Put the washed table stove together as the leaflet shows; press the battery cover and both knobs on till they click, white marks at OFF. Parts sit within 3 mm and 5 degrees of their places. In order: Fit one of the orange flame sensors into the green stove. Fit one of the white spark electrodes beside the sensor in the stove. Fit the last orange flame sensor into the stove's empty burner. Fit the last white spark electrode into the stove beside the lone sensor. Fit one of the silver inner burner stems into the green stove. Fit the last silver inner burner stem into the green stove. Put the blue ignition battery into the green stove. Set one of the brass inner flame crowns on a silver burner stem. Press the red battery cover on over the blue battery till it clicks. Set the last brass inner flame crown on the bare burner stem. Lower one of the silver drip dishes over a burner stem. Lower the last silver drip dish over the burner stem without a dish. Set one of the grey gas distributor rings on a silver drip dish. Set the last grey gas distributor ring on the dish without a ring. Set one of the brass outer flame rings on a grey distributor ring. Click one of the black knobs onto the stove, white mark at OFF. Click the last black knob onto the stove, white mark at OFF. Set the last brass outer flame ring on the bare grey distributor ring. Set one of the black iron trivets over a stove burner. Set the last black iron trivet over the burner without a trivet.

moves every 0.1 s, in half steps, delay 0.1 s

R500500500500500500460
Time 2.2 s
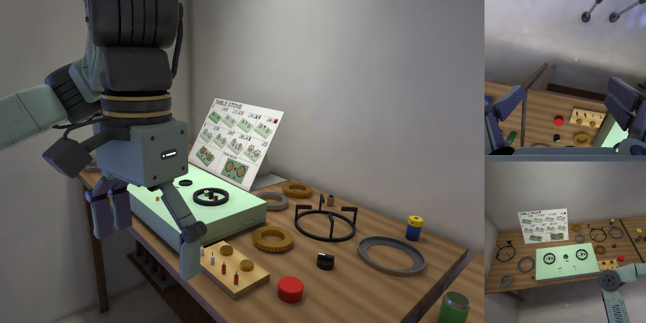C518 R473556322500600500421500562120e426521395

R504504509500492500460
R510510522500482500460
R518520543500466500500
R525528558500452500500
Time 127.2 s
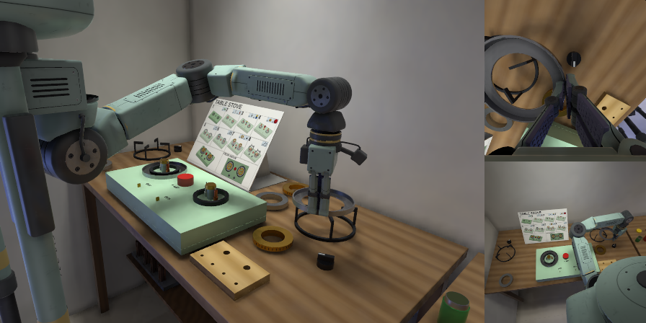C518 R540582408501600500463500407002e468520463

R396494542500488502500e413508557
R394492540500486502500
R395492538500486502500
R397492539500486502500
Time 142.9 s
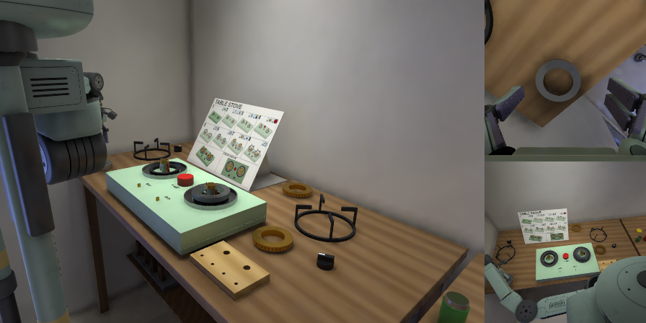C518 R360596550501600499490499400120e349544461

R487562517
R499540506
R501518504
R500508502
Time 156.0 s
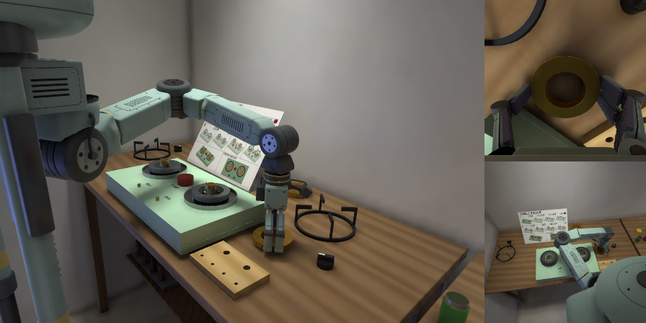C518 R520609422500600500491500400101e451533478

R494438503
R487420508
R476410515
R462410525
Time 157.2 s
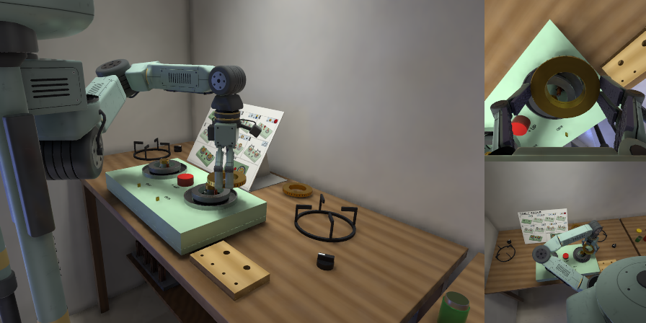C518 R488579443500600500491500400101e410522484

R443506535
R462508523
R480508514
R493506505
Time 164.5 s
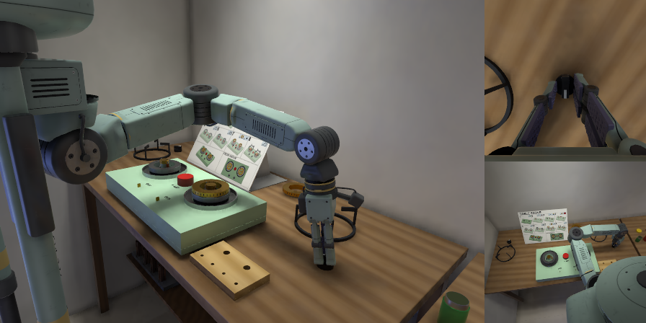C518 R547607399516599494464500407027e472536465

R500500500500500500500
hold
hold
hold
hold
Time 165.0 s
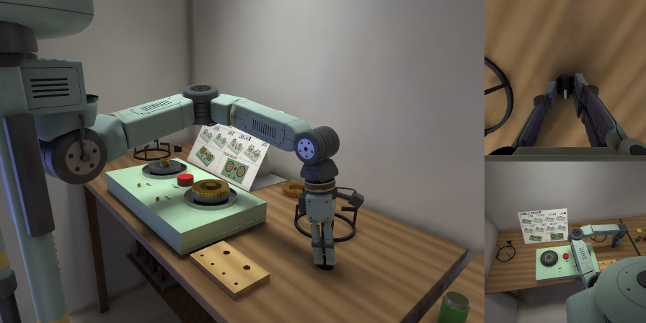C518 R547607399516599494464500407026e472536465

hold
hold
hold
hold
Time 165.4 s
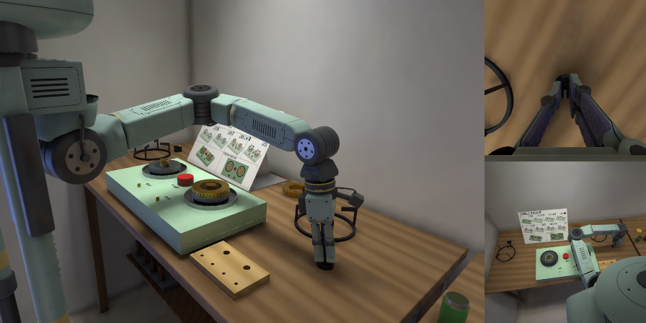C518 R547607399516599494463500407011e472536465

hold
R498494500500504500500
R493480503500510500500
R477468508500522500500
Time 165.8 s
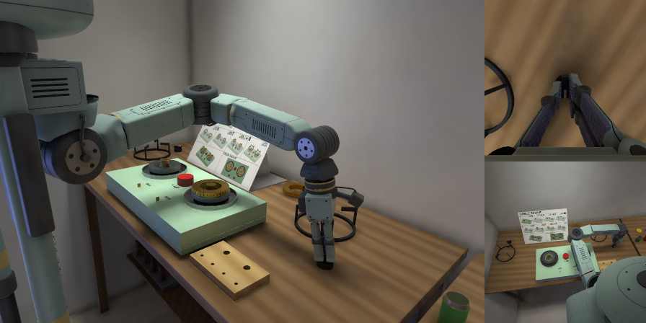C518 R547605399516598493460500408011e472535466

R454464515500536500500
R433464523500552500500
R416466530500564500500
R404466532500570502500e422508549
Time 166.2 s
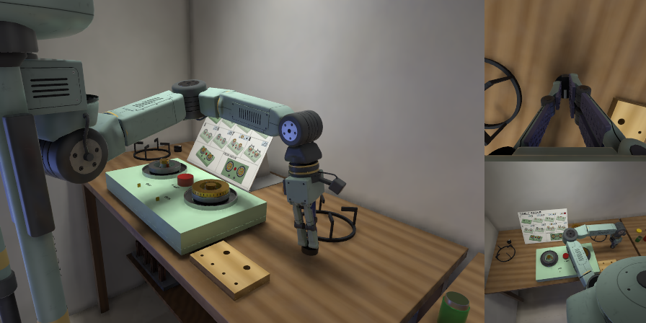C518 R534597404514598488431501428011e460533474

R402468532500572502500e425516543
R400470533500574502500
R401472535500574502500
R400472533501572504500
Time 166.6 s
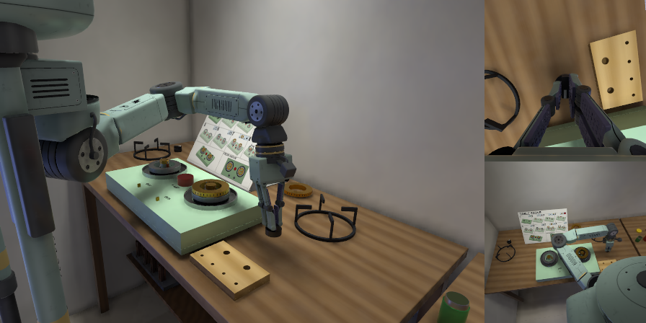C518 R516591410507598484406501465011e447536481

R400472533501572504500
R400472533501572504500
R399472535500574502500
R403474534500570502500
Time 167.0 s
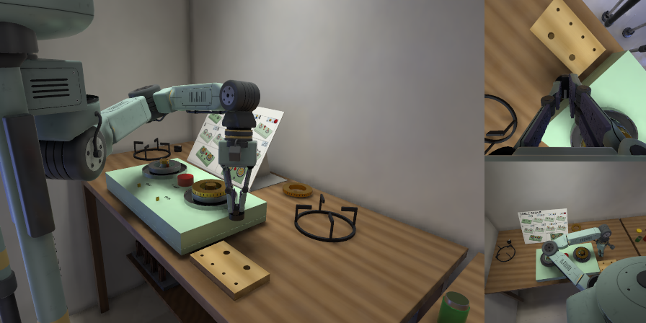C518 R492584418497599483403501524011e427540487

R407476534500568502500e428506507
R416482530501562504500e427476501
R433488523501550504500e436460496
R454496515500534502500e456474494
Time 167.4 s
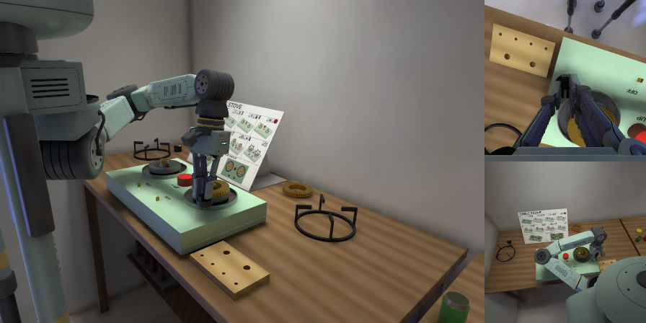C518 R476581423490599486419501559011e415540488

R475504509500518502500e477494498
R491506504500508502500
hold
hold
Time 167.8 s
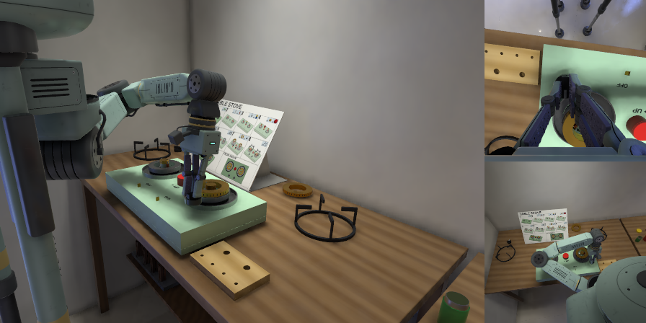C518 R472581425488598487428500569011e409537487

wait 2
B500503500
B501508500
B502515500
B502521500
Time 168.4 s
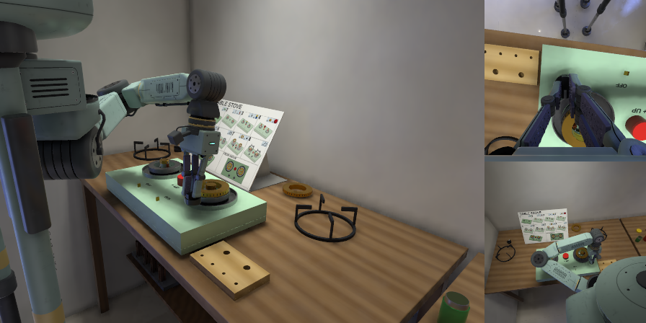C518 R470581426488598488427499569011e407537489

B502527500
B503532499
B504536499
B504539500
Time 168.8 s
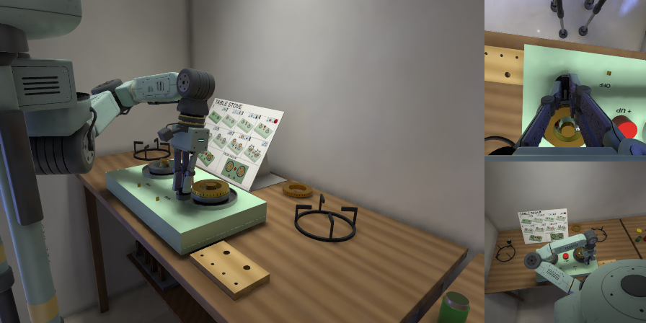C518 R463581433488598488427500569011e400537495

B504540500
B504543500
B504544499
B504543499
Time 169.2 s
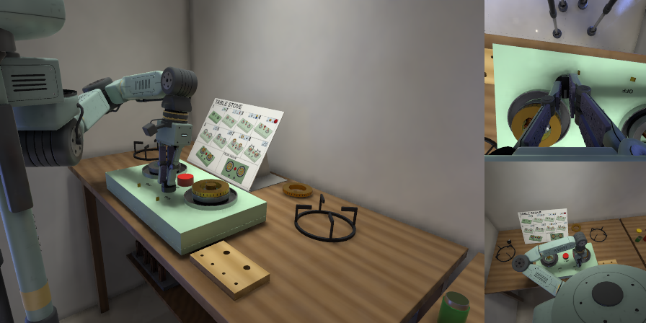C518 R451581445488598488428500569011e388537507

B504540500
B503538500
B503534500
B503531499
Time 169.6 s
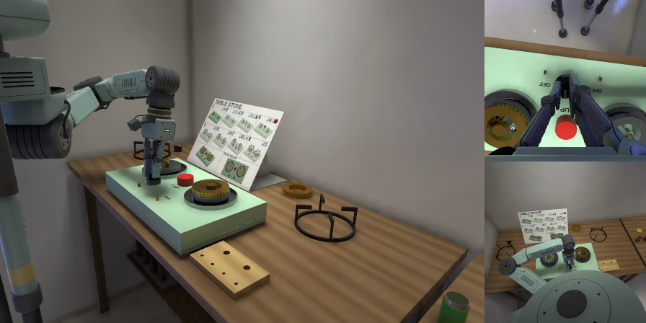C518 R438581457488598487428500569011e376537519

B503526500
B502520500
B501514500
B500508500
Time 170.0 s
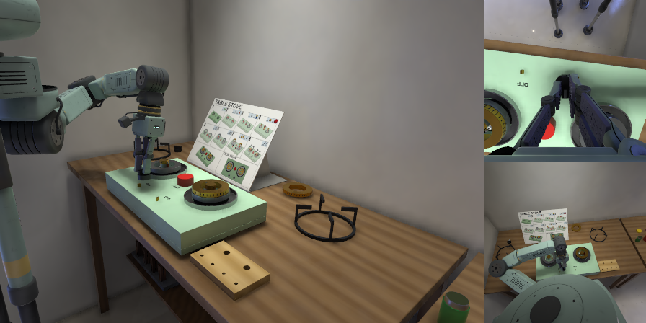C518 R430581465488598487428500569011e368537527

hold
hold
hold
hold
